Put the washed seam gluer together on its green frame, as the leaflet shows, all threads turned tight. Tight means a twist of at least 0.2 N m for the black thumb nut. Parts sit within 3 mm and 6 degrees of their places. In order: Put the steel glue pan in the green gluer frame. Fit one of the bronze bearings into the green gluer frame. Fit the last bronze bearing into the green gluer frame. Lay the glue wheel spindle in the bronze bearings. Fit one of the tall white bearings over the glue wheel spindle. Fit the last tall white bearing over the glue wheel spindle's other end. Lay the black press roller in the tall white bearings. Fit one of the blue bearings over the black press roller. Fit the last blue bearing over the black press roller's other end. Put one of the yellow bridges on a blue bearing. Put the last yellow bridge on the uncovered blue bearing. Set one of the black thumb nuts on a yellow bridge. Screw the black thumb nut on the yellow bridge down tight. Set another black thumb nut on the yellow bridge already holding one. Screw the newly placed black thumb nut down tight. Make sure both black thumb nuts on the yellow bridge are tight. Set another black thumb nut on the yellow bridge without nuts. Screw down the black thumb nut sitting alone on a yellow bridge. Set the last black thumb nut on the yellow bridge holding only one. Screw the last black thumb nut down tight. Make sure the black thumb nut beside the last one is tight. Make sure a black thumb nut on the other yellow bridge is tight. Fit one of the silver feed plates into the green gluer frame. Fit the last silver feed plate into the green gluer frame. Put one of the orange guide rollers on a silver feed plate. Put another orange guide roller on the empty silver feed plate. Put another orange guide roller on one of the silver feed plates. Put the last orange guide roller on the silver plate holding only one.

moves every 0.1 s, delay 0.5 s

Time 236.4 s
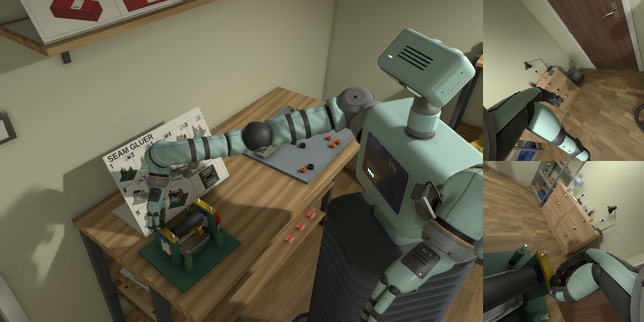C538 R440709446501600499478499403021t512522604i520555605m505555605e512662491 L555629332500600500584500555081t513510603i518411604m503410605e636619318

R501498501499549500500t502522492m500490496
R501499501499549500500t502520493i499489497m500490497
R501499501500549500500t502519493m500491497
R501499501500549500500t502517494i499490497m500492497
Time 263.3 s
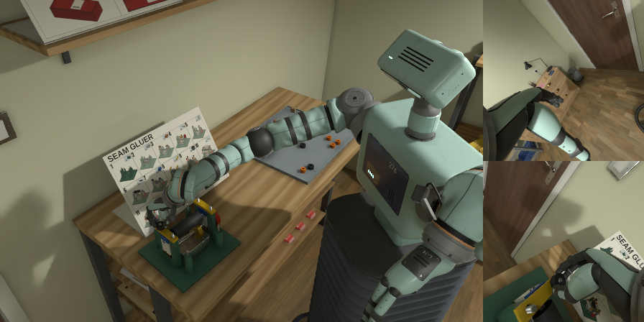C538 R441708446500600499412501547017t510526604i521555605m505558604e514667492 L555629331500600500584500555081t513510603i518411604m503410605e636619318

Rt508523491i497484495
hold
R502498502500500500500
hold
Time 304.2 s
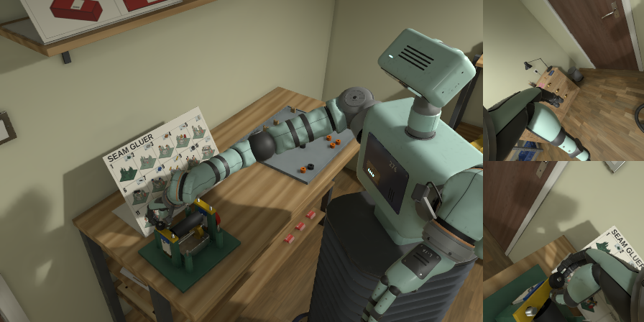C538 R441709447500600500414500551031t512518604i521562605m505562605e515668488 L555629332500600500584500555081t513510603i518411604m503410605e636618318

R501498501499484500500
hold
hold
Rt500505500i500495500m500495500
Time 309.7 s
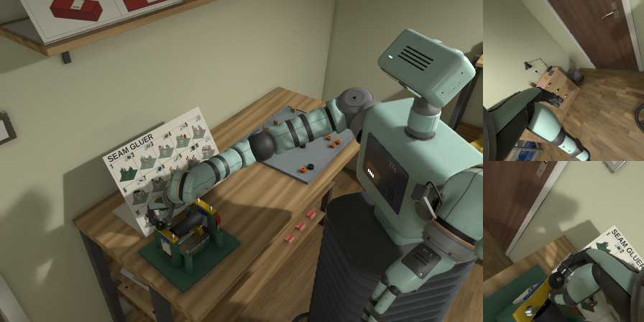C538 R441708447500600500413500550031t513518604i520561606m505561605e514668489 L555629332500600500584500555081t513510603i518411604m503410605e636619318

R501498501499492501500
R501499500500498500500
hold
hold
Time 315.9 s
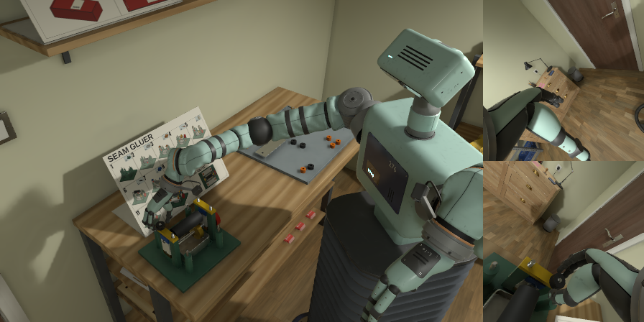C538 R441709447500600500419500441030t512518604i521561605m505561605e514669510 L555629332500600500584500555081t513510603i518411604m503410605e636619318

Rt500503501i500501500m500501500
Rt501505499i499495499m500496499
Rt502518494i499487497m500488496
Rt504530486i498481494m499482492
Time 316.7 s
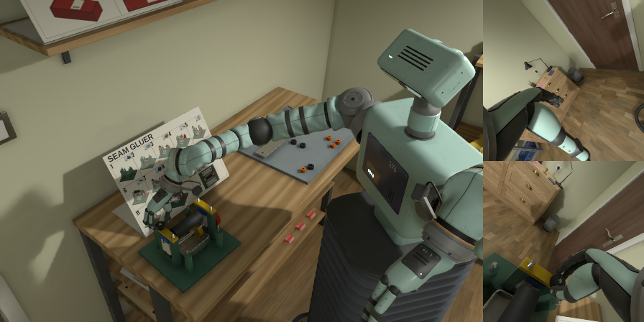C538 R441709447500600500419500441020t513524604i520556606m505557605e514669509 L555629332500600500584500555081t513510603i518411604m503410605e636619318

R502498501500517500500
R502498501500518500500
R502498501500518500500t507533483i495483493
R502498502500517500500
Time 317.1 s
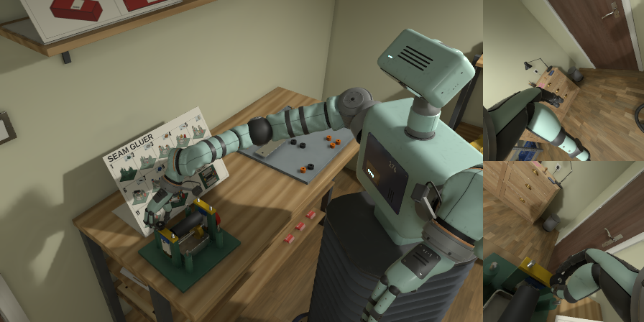C538 R441709447500600500418500443017t513526604i520555605m506556605e514669510 L555629332500600500584500555081t513510603i518411604m503410605e636619318

R502498502500517500500t511533483m494479490
R501498503500517500500e498496491
R501498503500511500500t515533483m495477489
R501498504
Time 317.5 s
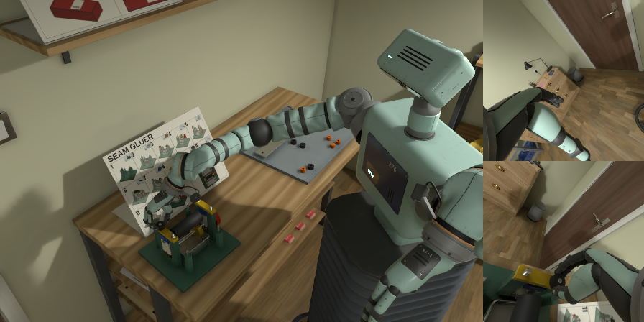C538 R441709447500600500405500469016t508526604i523552605m510556605e514669508 L555629332500600500584500555081t513510603i518411604m503410605e636619318

hold
Rt518533483
hold
Rt517534482i494482493
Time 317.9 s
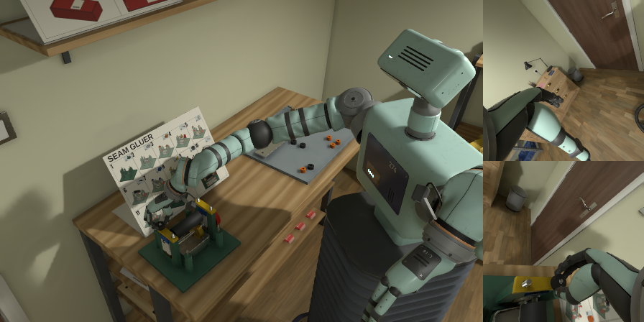C538 R441709446500600500400500490014t505527603i522552605m506557606e514669505 L555629331500600500584500555081t513510603i518411604m503410605e636618318

hold
Rt516534482i495480492
hold
hold
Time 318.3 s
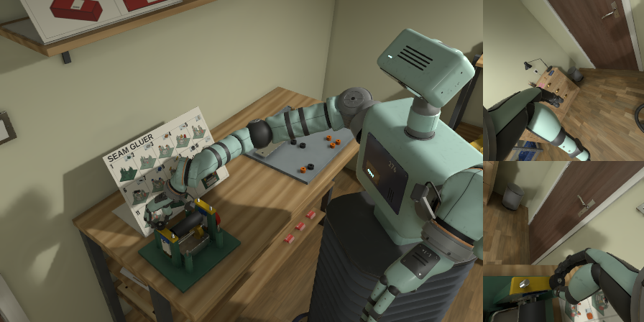C538 R440709447499600500400500491016t508526604i523553605m510556605e514668506 L555629332500600500584500555081t513510603i518411604m503410605e636619318

Rt517534481m495478488
hold
Rm497480489
Rt517534481i497477491m502489495
Ri497476490m502494497
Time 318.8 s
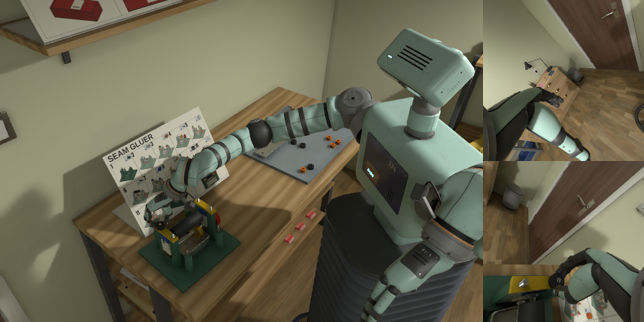C538 R440709447500600500400500491017t509526604i520555606m510556605e514668506 L555629332500600500584500555081t513510603i518411604m503410605e636619318

Rt512533482i495475490m500493497
R501498498500500500500i491473488m500500501
hold
Rt507530484i501478491m500496498
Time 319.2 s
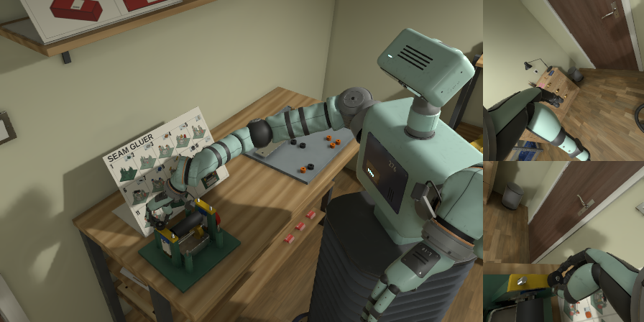C538 R440709449499600500400499491013t514527604i522556606m504548602e514669506 L555629333500600500584500555081t513510603i518411604m503410605e636619318

hold
Rt505526487i500480493m500497498
Rt503512496i501492498m500501501
Rt501500500i501500500m500504502
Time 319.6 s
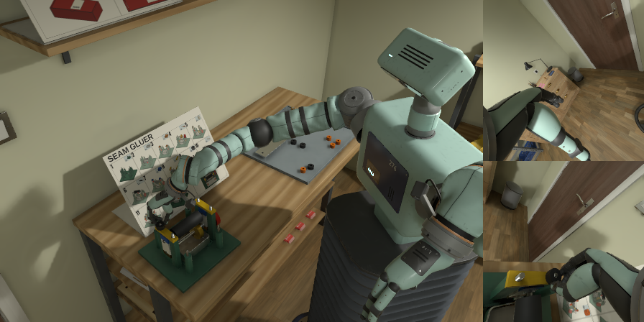C538 R441709450499600501400499491008t517528603i516555606m504543601e514669507 L556629333500600500584500555081t513510603i518411604m503410605e636618318

Rt501499500i500501500m500505502
Rt501499499i500501499m500504501
Rt502500499i500502499m500504501
Rt502497500i500504500m500508502
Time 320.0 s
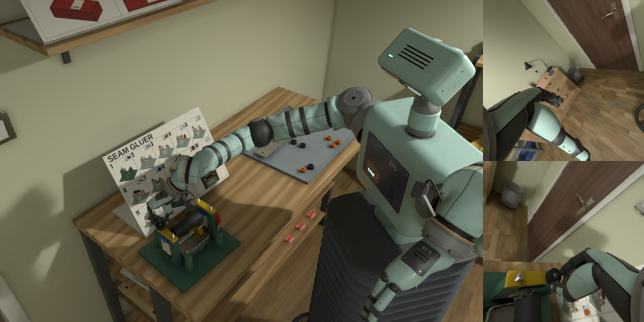C538 R441709449499600501400500491007t516528603i516556606m504539598e514669506 L555629333500600500584500555081t513510603i518411604m503410605e636618318

Rt500494501i501507500m500518505
Rt498493501i502504500m501522506
Rt497496501i503500500m502523506
R501499500500499500500i502497500m501507502
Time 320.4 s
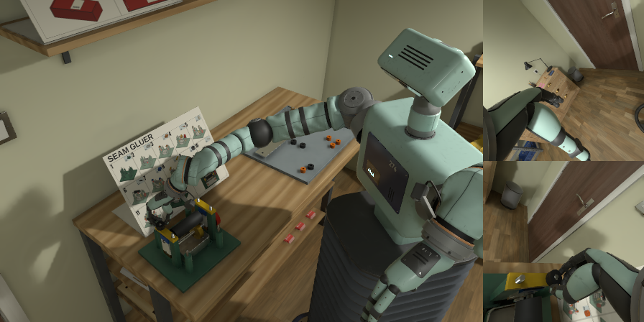C538 R440709449500600501400500491013t515524604i517558606m504542599e514668506 L555629332500600500584500555081t513510603i518411604m503410605e636618318

R502498499500488500500m500498500
R502498498499474499500t499501500
R502498499499466499500
R501498500499466500500
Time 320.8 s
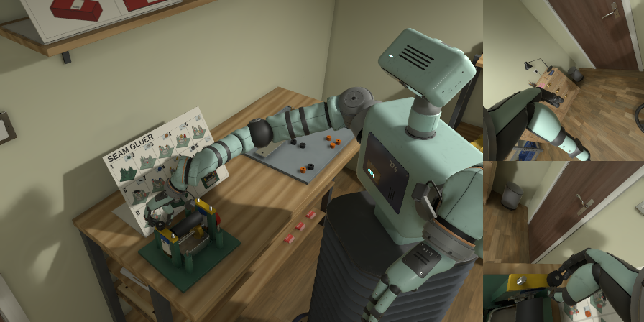C538 R441709448500600500400500491031t515518604i518564605m505560605e514668506 L555629332500600500584500555081t513510603i518411604m503410605e636618318

R500498501499477501500m500499500
hold
R501499501
R501499501500500500500t500502500i501498500m500498500
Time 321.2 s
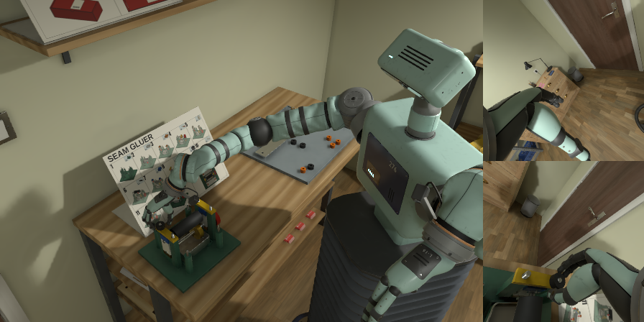C538 R441709447501600500409501459031t513518605i519561605m505562605e514668509 L555629332500600500584500555081t513510603i518411604m503410605e636618318

R501498501t500506500i501495500m500495500
Ri500495500
Rt500506500i500494500m500495500
Rt500505500i500494500m500500499
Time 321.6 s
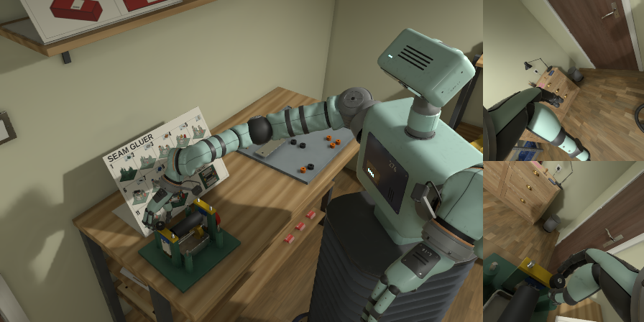C538 R441709447500600500419500441030t513518605i519561605m505561605e514668510 L555629332500600500584500555081t513510603i518411604m503410605e636618318

Rt500510497i499495498m500495498
Rt502524490i498489496m500488495
Rt503529486i497486494m499485494
Rt503524490i498488496m499488495
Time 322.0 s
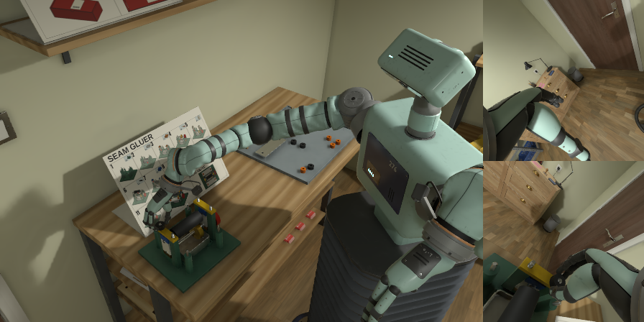C538 R441709447500600500419500441021t513523605i520556606m505557606e514668510 L555629332500600500584500555081t513510603i518411604m503410605e636618318

R501498501500506500500
R501498501500513500500t503527488i498486495m500486494
R501498501500517500500t504530485i498484494m500485493
R501498502500518500500t506533483i497483493m500483492
R501498502500518500500
R500498502500518500500t509532484i496484494m500482492
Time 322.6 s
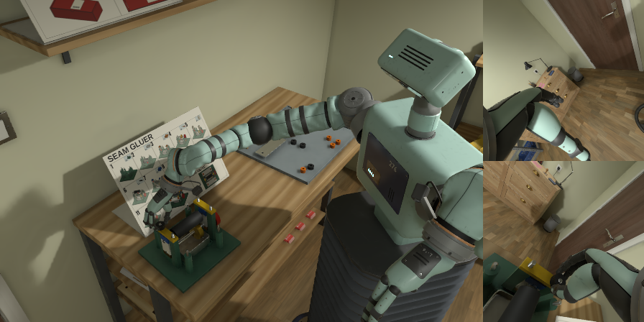C538 R441709447500600500417500444017t512525604i520555605m504556605e514668510 L555629332500600500584500555081t513510603i518411604m503410605e636618318

R500498503500518500500
R500498504500517500500t513533483
R500498504500512500500
hold
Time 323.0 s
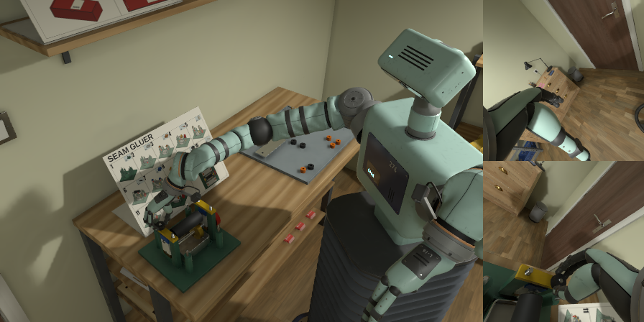C538 R441709446500600500405500468016t508526604i521553605m505557605e514669508 L555629332500600500584500555081t513510603i518411604m503410605e636618318

R500498505501502500500t512533483i497487495m498480491
hold
hold
Rt513533482i497486494
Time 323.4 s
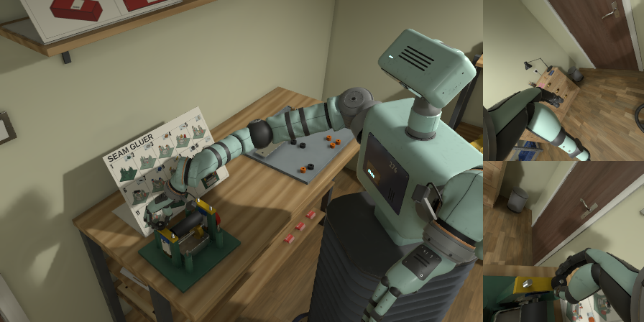C538 R441709446500600499401500488016t508526604i520552604m507557605e514669506 L555629331500600500584500555081t513510603i518411604m503410605e636618318

hold
Rm495479490
hold
hold
Rt497525487i498485494m503480492
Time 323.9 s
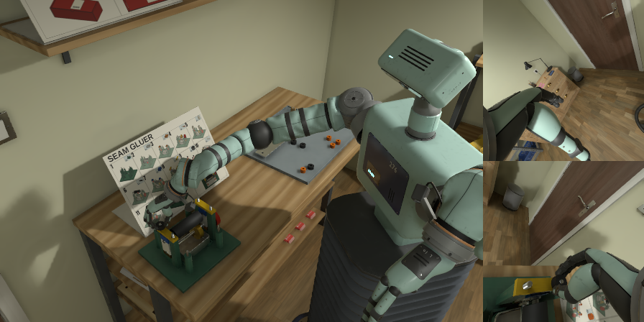C538 R441709446500600500400500491016t511526604i520552605m509557605e514669505 L555629332500600500584500555081t513510603i518411604m503410605e636618318

Rt494512494m505485493
Rm504487494
Rt495511494i496482493m502485493
hold
Rt495511494m498483492
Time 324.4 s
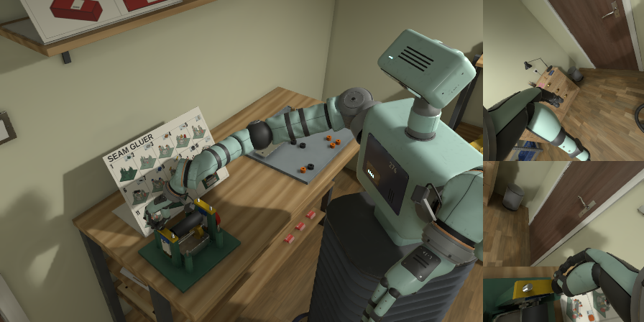C538 R440709445500600500400500491000t524546596i519550604m500551603e514668505 L555629331500600500584500555081t513510603i518411604m503410605e636618318

R506500500i493481492
Rt495511493
R507497498t496511493i495480492
R507493499
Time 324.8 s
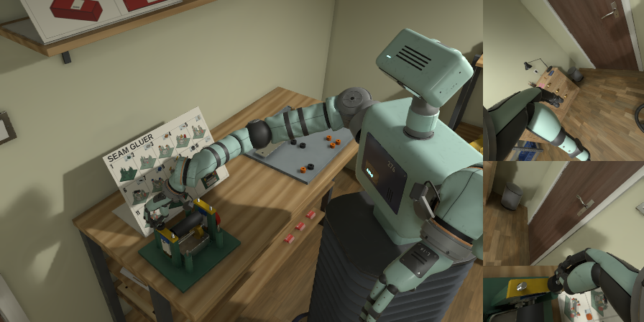C538 R440708447499600500400499492000t523548596i523552605m507551605e514668505 L555629332500600500584500555081t513510603i518411604m503410605e637619318

R507489499t498512493i497478491m496482491
R507486498i492480492m496481490
R507488499m497482490
R505492501t504510493i498483492
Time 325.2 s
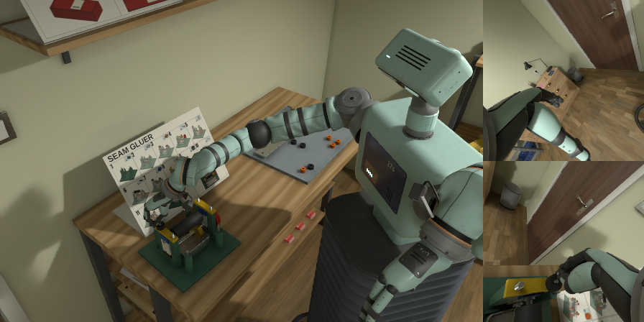C538 R439708447499600500400499492000t519549596i518553605m508551605e514668505 L555629332500600500584500555081t513510603i518411604m503410605e637619318

Rm501488493
Rt500486508i502500501m501500502
Rt499479509i501507502m501507503
R500499501500497500500t499473508i500513502m501513502
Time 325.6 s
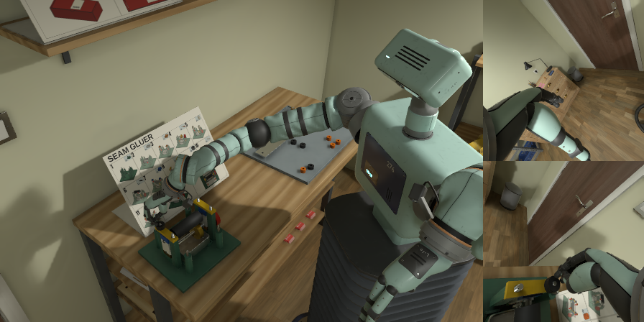C538 R440706447500600500400500492000t512552595i518546604m504545604e514667505 L555629332500600500584500555081t513510603i518411604m503410605e637619318

R501497501500494500500t499470506i501514501m501515501
R502497501500491500500t498469504i500515500m500518501
R501497501499487500500t500483501i499512500m500512500
R499498501499484500500
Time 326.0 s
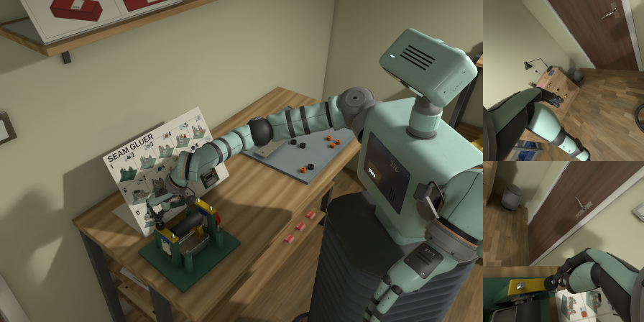C538 R441704447500600500400500491000t513549598i520544604m504543604e513667505 L555629332500600500584500555081t513510603i518411604m503410605e636618318

R498498502500483500500m500503500
R499498501500483500500t500499500i500501500
R499498501500484500500
R500497501500486500500
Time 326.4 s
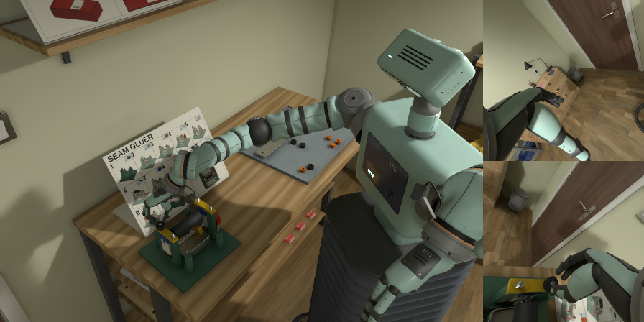C538 R441704446500600500402500480030t512518604i521560605m505561605e513667507 L556629332500600500584500555081t513510603i518411604m503410605e636619318

R500497501499489500500
R500498501499492500500
R501499501500495500500
hold
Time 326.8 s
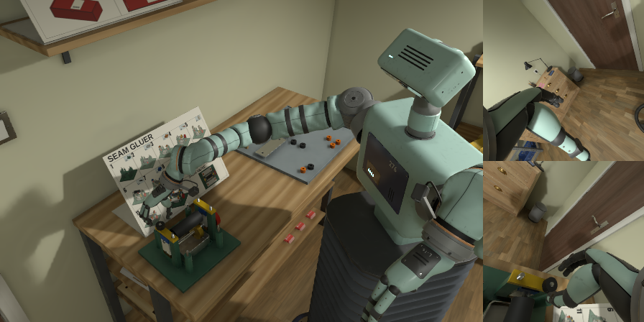C538 R440704447500600500410500456040t513513605i520565605m505565605e513666508 L555629332500600500584500555081t513510603i518411604m503410605e636618318

R501498501500499500500
hold
hold
hold
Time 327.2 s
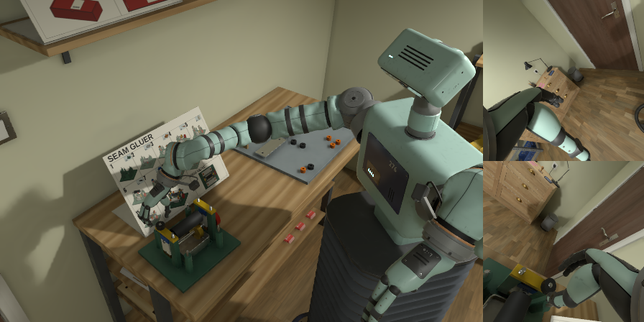C538 R439703447500600500418500442040t513513605i520565605m505565605e513666508 L555629332500600500584500555081t513510603i518411604m503410605e636618318

hold
hold
hold
hold
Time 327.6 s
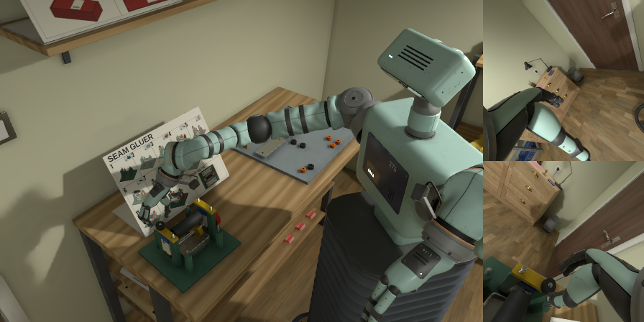C538 R439703447500600500419500441040t513513605i520565605m505565605e513666508 L555629332500600500584500555081t513510603i518411604m503410605e636618318

hold
hold
R501498500
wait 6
R503502501
R504506502
R503508502
R501508502
R501508501
R501507501
